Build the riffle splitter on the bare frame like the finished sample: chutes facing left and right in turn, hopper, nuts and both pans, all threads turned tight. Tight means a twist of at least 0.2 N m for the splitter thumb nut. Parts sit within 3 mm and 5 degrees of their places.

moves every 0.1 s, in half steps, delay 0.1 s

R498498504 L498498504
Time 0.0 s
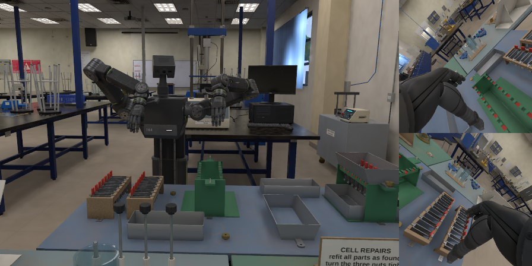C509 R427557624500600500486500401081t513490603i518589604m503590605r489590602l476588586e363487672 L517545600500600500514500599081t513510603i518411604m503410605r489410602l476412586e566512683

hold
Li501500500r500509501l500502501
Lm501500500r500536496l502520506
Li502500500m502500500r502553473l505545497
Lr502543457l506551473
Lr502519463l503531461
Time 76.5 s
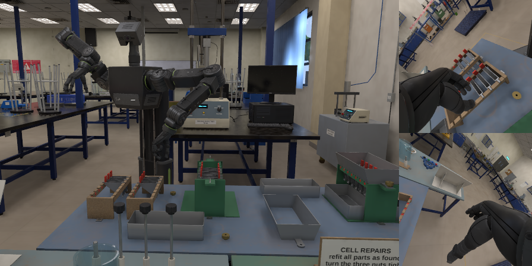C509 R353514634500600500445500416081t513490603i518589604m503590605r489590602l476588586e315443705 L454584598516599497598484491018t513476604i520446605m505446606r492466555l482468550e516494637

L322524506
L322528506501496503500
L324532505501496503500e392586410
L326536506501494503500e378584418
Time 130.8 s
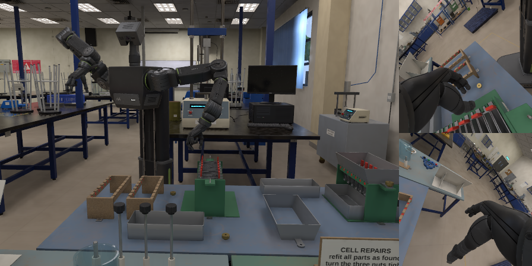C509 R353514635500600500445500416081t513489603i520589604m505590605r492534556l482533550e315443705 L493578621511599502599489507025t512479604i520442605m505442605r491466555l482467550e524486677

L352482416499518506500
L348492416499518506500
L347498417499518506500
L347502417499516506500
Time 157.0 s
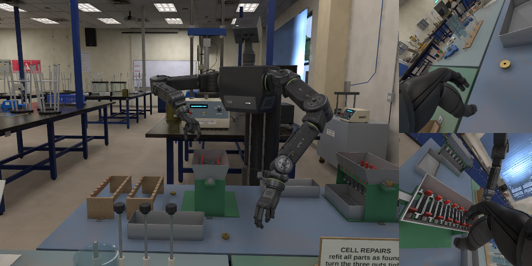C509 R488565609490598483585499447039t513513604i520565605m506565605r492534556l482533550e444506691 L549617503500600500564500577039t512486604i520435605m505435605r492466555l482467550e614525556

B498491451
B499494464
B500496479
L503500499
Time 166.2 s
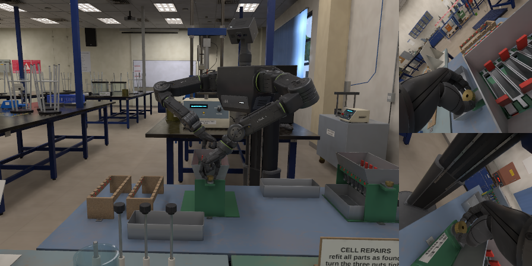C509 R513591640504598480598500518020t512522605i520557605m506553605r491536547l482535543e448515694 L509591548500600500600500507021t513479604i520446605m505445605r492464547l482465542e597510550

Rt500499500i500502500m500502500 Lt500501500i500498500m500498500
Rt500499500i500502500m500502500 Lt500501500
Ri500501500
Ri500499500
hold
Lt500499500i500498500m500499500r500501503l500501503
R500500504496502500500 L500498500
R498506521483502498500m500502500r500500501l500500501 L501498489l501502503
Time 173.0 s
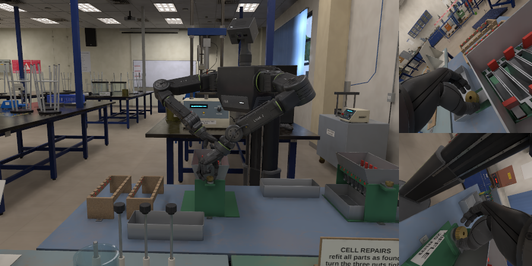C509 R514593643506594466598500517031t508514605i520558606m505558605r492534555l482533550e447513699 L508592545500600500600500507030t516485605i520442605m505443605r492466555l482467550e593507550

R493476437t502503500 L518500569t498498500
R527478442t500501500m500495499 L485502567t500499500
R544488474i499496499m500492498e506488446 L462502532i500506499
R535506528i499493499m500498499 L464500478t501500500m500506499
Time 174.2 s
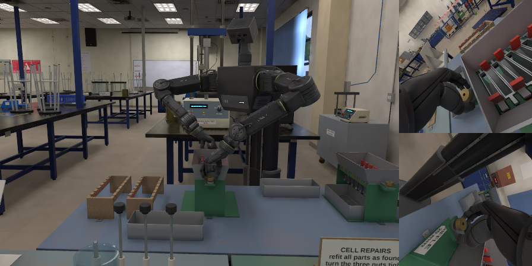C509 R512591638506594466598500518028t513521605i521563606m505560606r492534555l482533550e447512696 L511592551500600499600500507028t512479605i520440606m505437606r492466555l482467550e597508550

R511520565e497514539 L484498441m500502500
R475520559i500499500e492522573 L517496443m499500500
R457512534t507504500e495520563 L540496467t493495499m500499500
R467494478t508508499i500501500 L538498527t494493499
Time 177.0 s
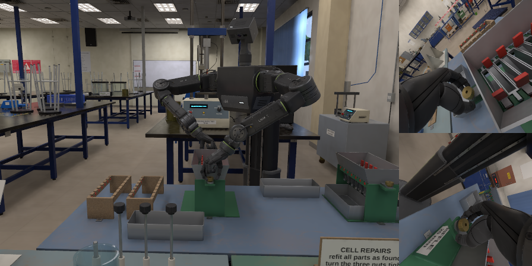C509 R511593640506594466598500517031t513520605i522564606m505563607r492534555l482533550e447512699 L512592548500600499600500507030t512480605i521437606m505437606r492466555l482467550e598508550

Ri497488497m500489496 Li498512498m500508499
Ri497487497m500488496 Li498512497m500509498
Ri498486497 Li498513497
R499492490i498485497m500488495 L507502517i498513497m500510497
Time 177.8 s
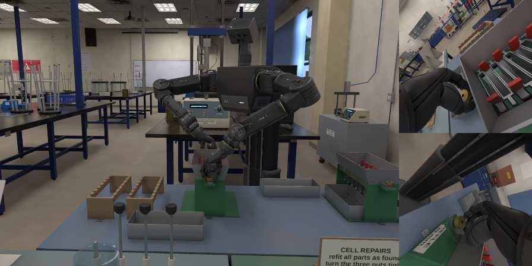C509 R511591637506594466598500517023t513520605i520561606m505550602r492534555l482533550e447512696 L511592551500600499600500507023t512480605i519450604m505438606r492466555l482467550e598509550

R523516558i499491497m500508503 L474500452i501492502
R493522564i501505502m500508503e494516558 L502496437i501491503m500498501e484478496
R462518550i501509503e494518570 L531496451i501493501m500493502
R460504506t508507500i501510503m500502501 L540496494t493493499i500497501m500493502
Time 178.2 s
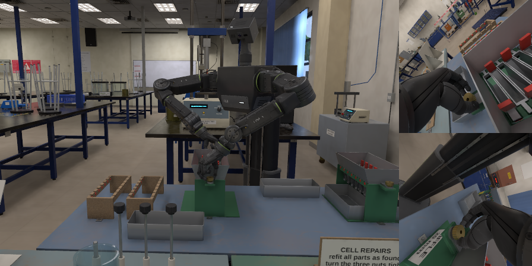C509 R515592642506594465598500517024t506515605i518548603m505556604r492534555l482533550e447512697 L508593546501600500600499507026t520486605i520445605m505449603r492466555l482467550e593508550

R478482452i501506501 L530500555t497497499
R512476436 L501498573t500499500
R538480455t499500500i500501500 L471500555i501506499
R541496504t499499500i498494499 L459500517i500507498
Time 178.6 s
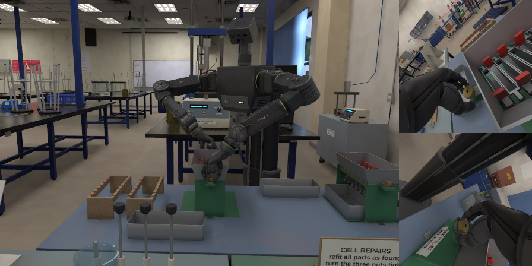C509 R511592639506594466598500518029t513521605i521564606m505561606r492534555l482533550e447514698 L512592548500600499600500508029t512479604i520436606m502439606r492466555l482467550e598508550

R523514558e497496514 L470498463i500502499m501505499
R493520569 L499496443m500501500
R463518548 L533496452t496496499i500499500
R461504501t509508500 L541498492
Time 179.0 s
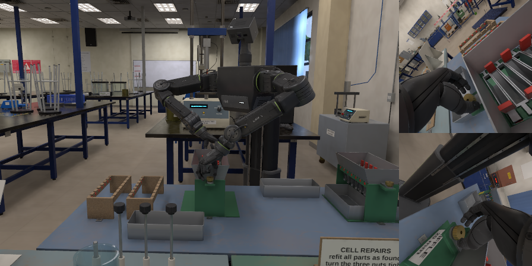C509 R515593642506594465598500517032t505513605i520558605m505558606r492534555l482533550e447513698 L507593547501600500600499507031t520486605i520443605m505443605r492466555l482467550e592507550

R478484447 L532500551t496495499
R510474435t501502500 L501500571t499499499
R537480456t499500500e508490439 L470500552t500499500i500506500e471508498
R541496504i499493499m500497499e504492468 L460500510t501501500i500505500
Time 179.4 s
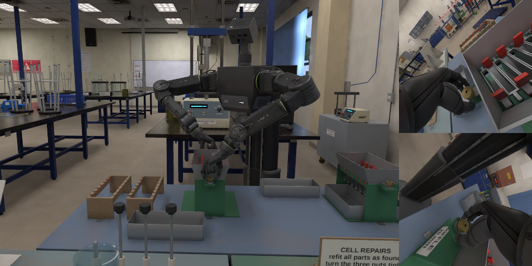C509 R511592639506594466598500518029t514521605i521564606m505561606r492534555l482533550e447514698 L511592549500600499600500507029t512479604i520438605m503436606r492466555l482467550e597508550

R523516554e498498512 L473498458i500501500
R492522566i500499500e493504546 L502496442e489490499
R464518551 L533496452t496497500e524496502
R461502504t508507500i500501500 L541498492t493494500
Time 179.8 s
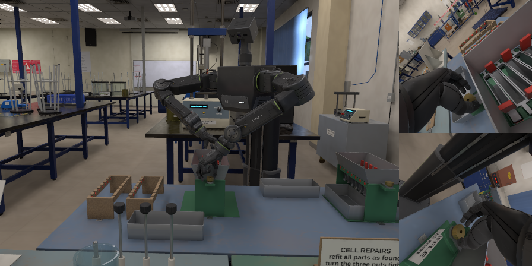C509 R515593642506594465598500517031t506514605i520557605m505558605r492534555l482533550e447513697 L507593547501600500600499507030t521485605i520442605m505442605r492466555l482467550e592507550

R479482450 L532500551t495495499
R510474435t501501500m500499500 L501500571t499499500
R537480456m499494499 L471500555
R541496504i498493499e505492466 L461500513i500506499
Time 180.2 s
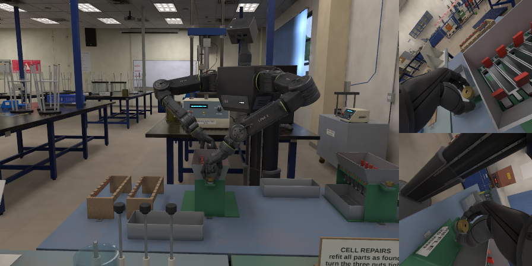C509 R511592639506594466598500518029t513521605i521564606m506561606r492534555l482533550e447513698 L512592549500600499600500507029t512479604i520438606m503437606r492466555l482467550e598508550

R525514554e496498516 L472496460i500501500m501504499
R493522567i500499500e495516556 L500496441
R463518548e496524571 L532496449
R461504504t508508499e498518542 L541498491t487495499
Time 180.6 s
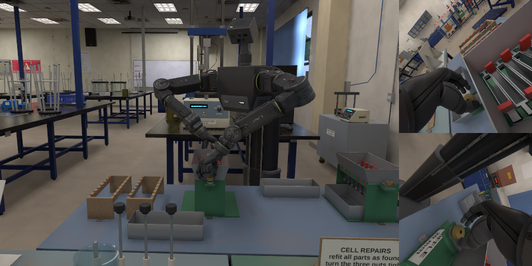C509 R515593642506594465598500517031t506514605i520558605m505558606r492534555l482533550e447512697 L507593547500600500600500507029t524483605i520442605m505442605r492466555l482467550e593508550

R478482447e503504481 L531500548t491494499
R511474433t500501500e505496448 L501500569t498498499m500499500
R537480456e507492440 L470500552i500506499
R540498506m500497499e504496471 L462500511t501501500i500505499m501506499
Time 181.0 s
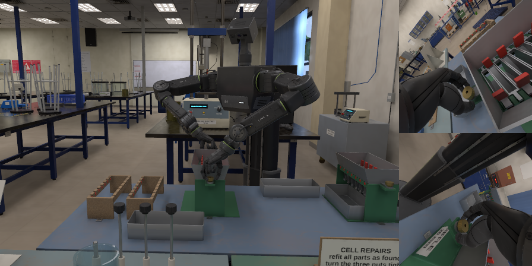C509 R511592639506594466598500518028t514521604i521564606m505561606r492534555l482533550e447514698 L511592549500600499600500507029t512479604i520438606m504437606r492466555l482467550e597508550

R524516556e499502515 L472498460i500501500
R500518559e495504538 L493496451m500501500
R488508530 L512496474
R487500500502496501500t509508500 L516498500t489495500
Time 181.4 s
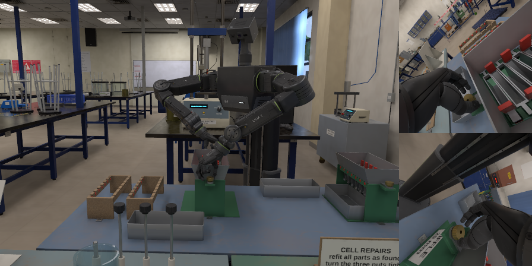C509 R515593642506594465598500517031t505514605i520558605m505558605r492534555l482533550e447514697 L507592547500600500600500507029t523484605i520442605m505442605r492466555l482467550e592507550

R490496481504490502500t509510499 L515500506t486494500
R494496478507470504500t505507499 L512502504500494500500t487494499
R496496486511446506500t502505499 L508502507500482500500t491494499
R498498495514422508500t499504499e518498416 L505502512500458500500t494495499
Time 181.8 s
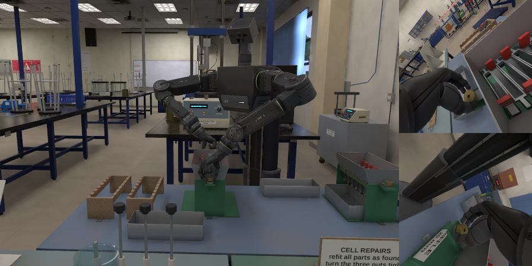C509 R513593641507594468597501523025t516520605i520558605m505558605r492534555l482533550e448514697 L509592547500600500600500508026t513481605i520442605m505442605r492466555l482467550e594507550

R500498500516408509500t498503499 L502500508500426500500t497496499
R501498498515412510500t498501500 L501498503499414502500t500497499
R501498498512430507500t497501500 L500496500498420504500t502499500e491530504
R501498498509454505500t497500500 L499496502498444504500t503500500
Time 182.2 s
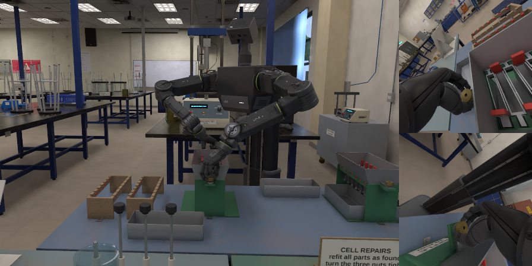C509 R513593640515597481575501566023t516523604i520558605m505558605r492534555l482533550e451514682 L510593548501600500591499540022t507477604i520442605m505442605r492466555l482467550e597513551

Rt496501500 Lt504500500
R501500503501490503500t498500500 Lt505500500
Rt499499500 Lt505500500
Rt500498500 Lt505500500
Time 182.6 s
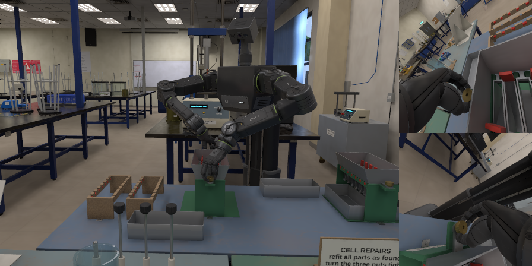C509 R513593640516598488560500580023t512522604i520559605m505558605r492534555l482533550e454514676 L510593548500600500579500562024t509478604i520442605m505442605r492466555l482467550e596515551

Lt504500500
hold
Lt500500501
Rt501505500m500495500 Lt499496500i500505500m500505500
Lt498496500
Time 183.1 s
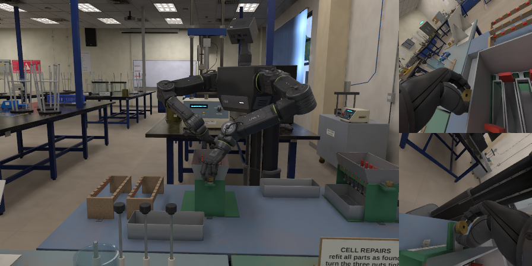C509 R513593640516598488560500580025t512521604i520558605m505558605r492534555l482533550e454514675 L509593548500600500579500561025t514479604i520442605m505442605r492466555l482467550e595515551

Rm500495500 Lt499500500i500505500m500505500
Rt501504499i500497500m500497499 Lt500494498i499503499m500503498
Rt502516495i499491498m500492496r500500498l500500499 Lt501481494i499508497m500509496r500500498l501500499
Rt503527489i498485496m499486493l501500498 Lt503470488i498513495m499514493l501500498
Rt504530487i498484495m499485493r500500498 L501498503t503468486i498515494m499515493r500500497
Rt504530487i498484495m499484493r500500498l501500498 Lm499516493l501500498
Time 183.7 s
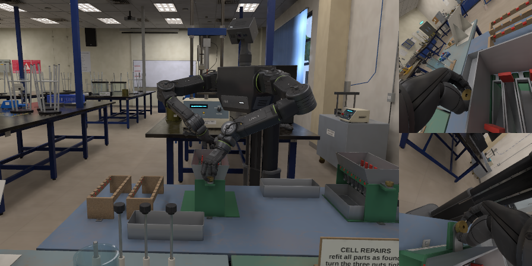C509 R513593640516598488560500580017t512525604i520557605m505554605r492534553l482533548e454514675 L509593548500600500579500561017t514476604i520447605m505445605r492466554l482467548e595515551

R500498504500516500500i498484494r500500498l500500498 L499498502500514500500r500500498l501500498
R500498504500542500500t505529486r500500498l500500498e485496533 L499498502500540500500r500500498l500500498
R502498505500566500500t505530486r500500498l500500498 L501498503500566500500r500500498l500500498
R502498505498580499500 L501498503500580500500
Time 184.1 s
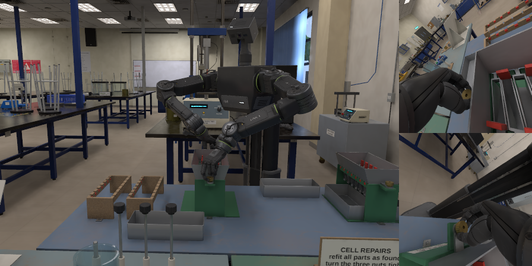C509 R513593640514598486570500571016t511526604i521556605m505553605r492534551l482533546e453514677 L509593548500600500586500551016t516476604i520447605m505446605r492466551l483467546e596515551

R502498505498580499500i497485495r500500498l500501498e478496563 L500498504500580500500t499470486r500500498l500499498
R503498504498574499500 L502498505500574500500
R503498504499568497500 L500498504500568500500t494471487i497517494m500512494r500499498
R504498505499566497500t507530486r500501499l500501499e488484535 L501498503497566501500e479492498
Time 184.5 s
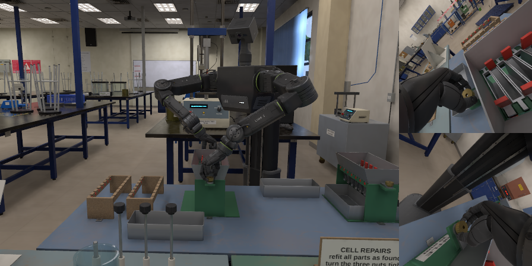C509 R513593640506598481594501533016t511526604i520556605m505553605r492534549l482534544e449513687 L510593548501600500600499508014t521474604i520446605m504448604r492466549l482466544e595508550

R504498505500570500500e490488535 L501496503497568501500t491473487m501512494l500499499
R505498503500558500500 L500496504499560502500t488473488r499499499
R504498502500538500500 L500496504502540501500
Rt510531485r500501499 L500496504502520501500t484475488i498518493
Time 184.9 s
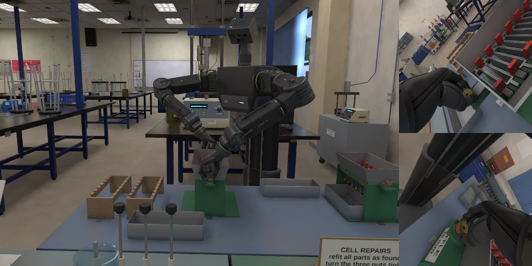C509 R513593640499598480600500497016t509525604i520555605m505553605r492535548l482535543e448511693 L509593547501600499596499473011t525471603i519446605m503449604r492465548l482465543e593509550

hold
Lt482474487m502511495r500499499
hold
Rt508524491i498489497m500488495 Lt488479492i499513496m501509496
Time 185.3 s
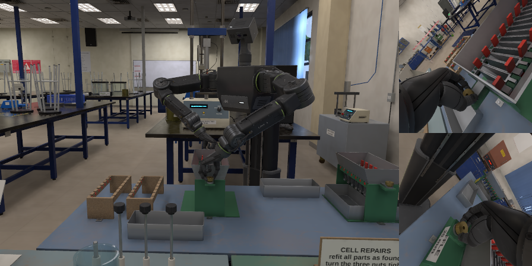C509 R513593640498598480600500492016t509525604i520555605m505553605r492536547l482535543e447511694 L509593548500600500595500468012t525472603i519446605m503449604r491464547l482465543e593510550

Rt503509498i499496499m500496499 Lt495493498i500505499m500503499
Rt500499500i500501500m500501500 Lt500501500i500499500m499500500r500501501
Rt500499500i500502500m499501500 Lm500499500
Rt500499500i500502500m499502500 Lt499501500i499498500m500498500
Rt500499500i500502500m500502500 Lt498502500i499498500m500497500
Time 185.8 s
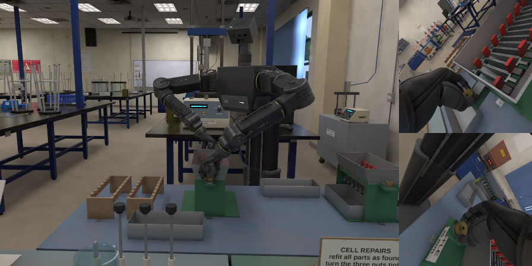C509 R513593640498598480600500492021t508522605i520557605m505555606r492536547l482535543e447511694 L509593548500600500595500468015t527474603i519444605m502448604r491465548l482465543e593510550

Rt501495500i500505500m500505500r500499501l500500501 Lt496506500i500495500m501494500r500500501l500500501
Rt502496500r500499504l500499503 Lt493508501i501496500m501493500r500500503l501502502
Rt503498500i500502500r500499503 Lt491508501i501499500m503495500r500501503l500501504
Rt503500500i500499500r500499506l501498503 Lt490503501m502498501l500501503
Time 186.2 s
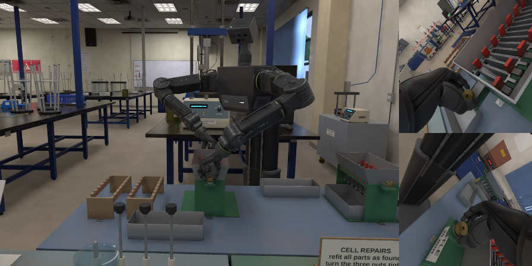C509 R513593640498598480600500492030t510518605i520561605m505559606r492534550l482534545e447511694 L509593548500600500595500467027t521480604i519440605m503441605r492465550l482467544e593510550

Rl501499503 Lt493500500r500502503
Rl501499502 Lm501500500l500500501
R503498504500498500500 L503498504499498502500r500500502l500500501
R503498504500484500500r500500501l500500502 L503498504499484502500r500500502l500500501
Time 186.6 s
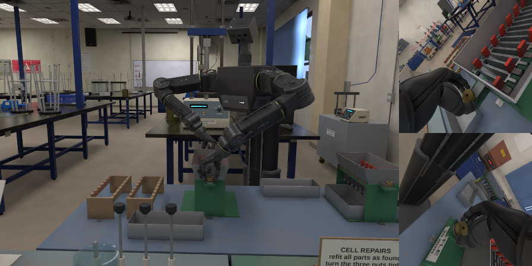C509 R513593640498598480600500492029t512518605i520560605m505560606r492534555l483533548e447511694 L509593548500600500595500467029t513482604i519441605m505440605r492467553l482467547e593510550

R501498503500468500500 L501498503500468500500l501500501
R499500502500452500500 L501498503500452500500r500500501l501500501
R499500502500442500500 L500498504500442500500r500499501l500500501e495476497
R499498502500436500500 L501498507500438500500l500500502e511504501
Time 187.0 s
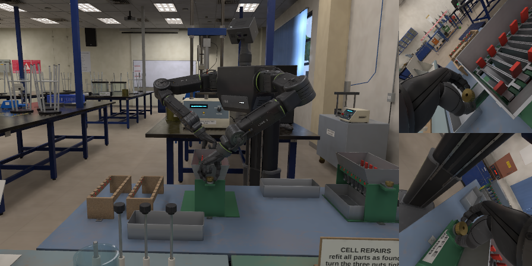C509 R513593640502598480599500512029t512518605i520560605m505560606r492534555l482533550e448512693 L510593548501600500599499486029t513482604i519441605m505440605r492467555l482467548e593508550

R499498502500428500500 L501498507500430500500e532544508
R500498500500412500500 L501498503500410500500
R500500500500404500500t500505500i500496500m500495500 L499496497498400504500t500496500i500505500m500504500
R500500500500414500500m500494500 L498494495497412505500m500499500
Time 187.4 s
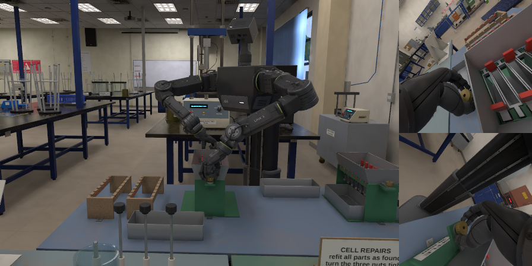C509 R513593640510598483584500554029t512519605i520560605m505560606r492534555l482533550e450514686 L510593549502600501596498530028t513481604i519441605m505440605r492466555l482467550e597512551

R500498500500438500500t500505500i500496500m500494500 L496494498497436505500t500496500i500505500m500499500
R499498502500466500500t500505500i499500500m500494500 L497496501497464501500t500496500i500500499
Rt500501500i499499500m500499499 Lt500498500i500502499m500501500
Rt501510497i499494498m500495497r500500499l500500499 Lt501488497i499506498m500506498r500500498l500500498
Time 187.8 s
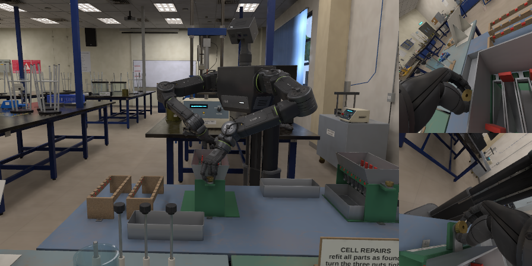C509 R513592640516598488561500580020t512523605i520558605m505554606r492534555l482533550e454516677 L509593548500600500579500561024t512478605i520444605m505440605r492466555l482467550e597517552

R499500502500510500500t502520493i499488497m500490495r500500497l500500498e498496504 L501498503500510500500t502482494i499510497m500509497
R500500504500536500500t502522492i499488497m500488495e488496526 L501500503500536500500r500500497l501500498
R500498504500562500500t503524490i498487496m500487494l501500498 L501500503500562500500t503481493i498511497m499506498l501499498
R502498505500578500500t504526489i498485496m499486494r500500498l501500498 L501498503500580500500t502478492i498512497m499508498r500500498
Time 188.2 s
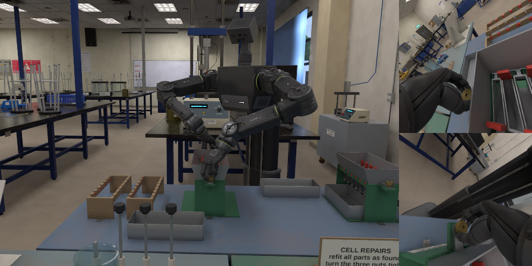C509 R513593640515598486568500573017t511525604i520556605m505554605r492534553l482533548e454515677 L510593548500600500585500553019t514476604i520446605m505444604r492466553l482467548e597517552

R503498504498582499500t506529487i497485495m499484493r500500498e477496565 L500498504500584500500t501476490i498514495m500509497r500500498l500500498
R503498504498580499500t509529486i497486495r500500498l500500498 L499498502502580501500t499477491r500500498l500500498
R503498504498578499500t511529487m500487494r500500498l500500498 L500498500500576500500i498515495r500500498
R503498504500578500500t512528487i497485495m500487493r500500498e485482544 L500498500499576502500t496475489i498516494m500509496r500500498l500500498
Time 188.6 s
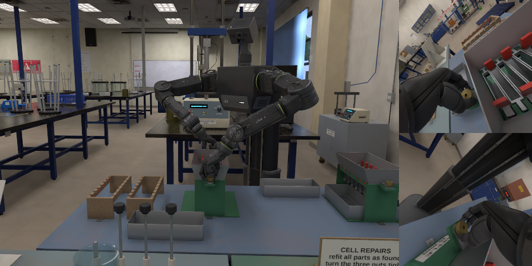C509 R513593640507598481594500534015t506526603i521555605m505552605r492533551l483533546e450515688 L510593548501600500600499508016t519474603i520445605m505446603r492466550l482466545e597511551

R504498502500578500500 L501496503499576502500t493474488i498517494m500508497r500499498
R503498504500558500500t514528487r499501498l500501499 L500496504501558503500t490474488i498518493l500499498
L499496506501534503500t487476489i498519493r500499499
hold
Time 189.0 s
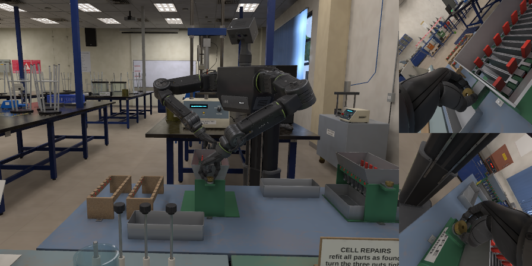C509 R513593639499598480600500495011t506528603i521554605m505550603r492534548l482533544e448512694 L510593547500600500596500471012t525471602i520445605m503448603r492466548l482466543e594511550

Rt516526487i496485494m499490495r500501499l500501499 Lt483477489r500499499
Rt510525488i496487495m499490495
R501496510 Lt482477489i497516494
Rt510523490i498488496m500492496 Lt492486495i498509497m501504498
Rt509511497i499494498m501499499r500500501l500500501 Lt499499500i500501500m500501500
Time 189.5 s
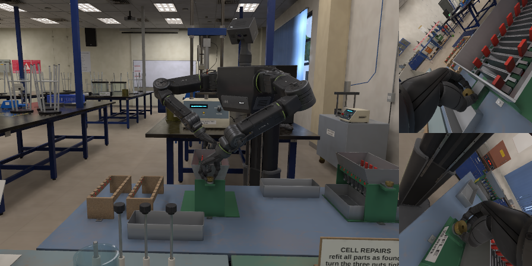C509 R513593639499598480600499492009t505529602i520555605m504548603r492535547l482535543e447511694 L509593547500600500595500468012t525472603i521446605m503448603r492465547l482465543e594512550

Rt508496501i499502500m501508502r500499505l501499505 Lt500501500i500499500m500499500
Rt507490502i499505500m501511502l500499504 Lt499501500i500499500m500498500
Rt508490502i499504501m501510502 Lt498501500i500498500m500497500
Rt508493502r500500502l500500501 L502496505t498502500i500497500m500497500
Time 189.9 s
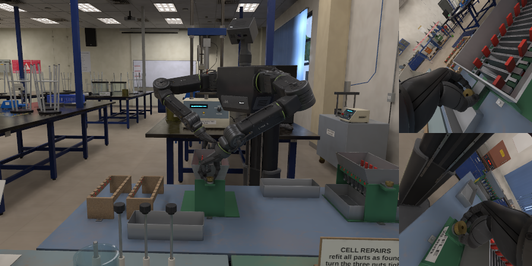C509 R513593640499598480600500492023t509522604i520558605m505557605r492534552l482534547e447511695 L509593548500600500595500468016t527474603i521445605m503446603r492465547l482465543e594512550

Rt504497500i500501500m500502500l500500501 Lt498503500i500496500m500496500
Rt500501500r500500502l500500501 Lt499503500m500498500
Rm500499500l500500501 Li500499500m500501500
Rr500500502l500500501
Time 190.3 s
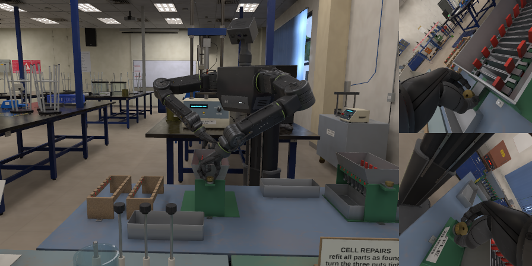C509 R513593640499598480600500492029t514518605i520560605m505560605r492534554l482534548e447511695 L509593548500600500595500467022t525477603i521441605m503443603r492465547l482465543e594512550

hold
Rl501499501
R501500503498492499500 L503488504t499501500m500499500r500501501l500500501
R501500503500478500500 L501466503t494502501i500499500m501497501r500501504l500500502
R499500502499454502500 L501444503t492503501r500501503l500501503
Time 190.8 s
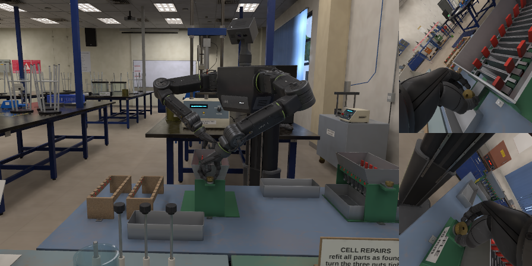C509 R513593640499598480600500493028t513519605i520560605m505559605r492534555l482533550e447511695 L509593548500600500594500467022t525478603i521441605m503445603r492465547l482465543e594512550

R499498502499422502500 L501432503t492503501i499499500m502497501r499499504l501503503
R499498502500398500500e519518440 L501440503t494502501m501498501r500500504l501502503
R499498502501384498500 L501460503t496501501m501498501r500501504
R498498499501390498500t500506500i500496500m500495500e530504414 Ll500500502
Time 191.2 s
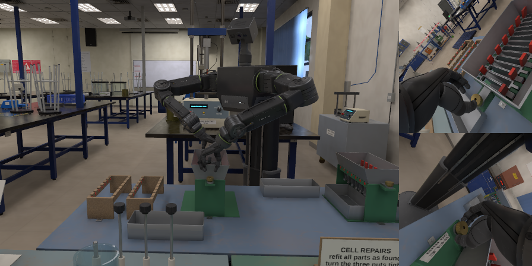C509 R513593640505598481595501531028t513519605i520560605m505559605r492534555l482533550e449514689 L509583548500600500595500467028t516481604i520440605m505441604r492465552l482468547e597508550

R500498500500412500500 L501494503t498500500
R500498500500440500500t500505500i500496500m500495500 Lr500500501
Rt499500500i500501500 Ll500500501
Rt500511497i499494499m500495498r500500499
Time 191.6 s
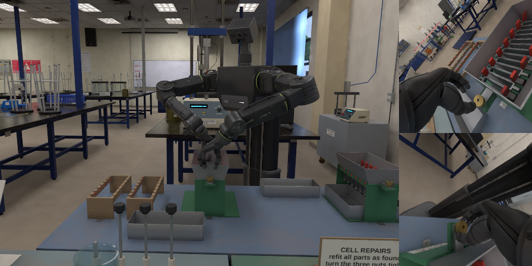C509 R513592640516598487565500576021t513523605i520558605m505555606r492534555l482533550e454514677 L509581548500600500594500467029t513481605i520440605m505440605r492466555l482468549e597507550

Rt502523491i499488496m500490495r500500497l500500498
R498500504499512502500t502525490i499486496m500489495
R500500504499538502500t502523491l501500498
R499498506500564500500t503525490i498486496m499488495r500500498l501500498e480500550
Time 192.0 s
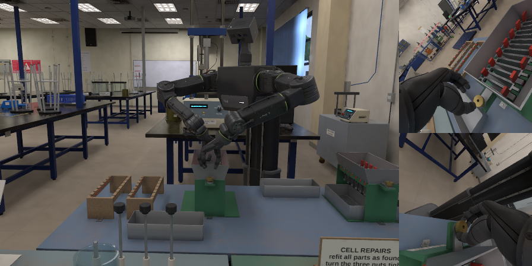C509 R513593640516598488562500579017t513526604i520557605m505554605r492534553l482533548e454515676 L509581548500600500594500467029t513481604i520440605m505440605r492466555l482468549e597507550

R501498507500578500500t504528488i497484495m499487494r500500498
R502498505500584500500t506529486m499486493r500500498l500500498
R503498504500586500500t509529486r500500498l500500498e479488559
R504498502498586499500t512529486r500500498
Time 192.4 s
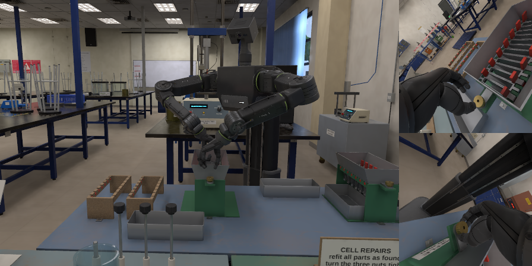C509 R513593640509598483587500549016t507526604i520555605m506554605r492534551l483533546e450514685 L509581548500600500594500467029t513481604i520440605m505440605r492466555l482468549e597507550

R503498499498586499500t515529486m498485493r500500498l500501498
R503498499498574499500
R502496501498548499500t517529486r500501499
Rt516527487i497484494m501491496l500501499
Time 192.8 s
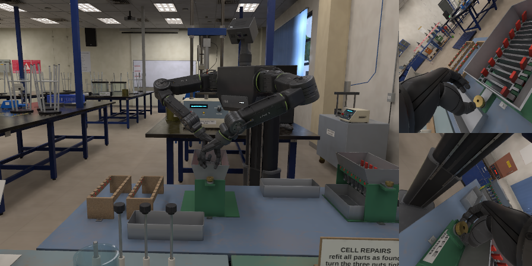C509 R513593640500598480600500502012t506529603i520555605m504550603r492533549l482534544e448512693 L510581548500600500595500467029t513481604i520440605m505440605r492466555l482468549e598507550

Rt515526487m501494498r499501499
Rt515526487i497483494m501498500
hold
Ri498482493m500496498r500501499
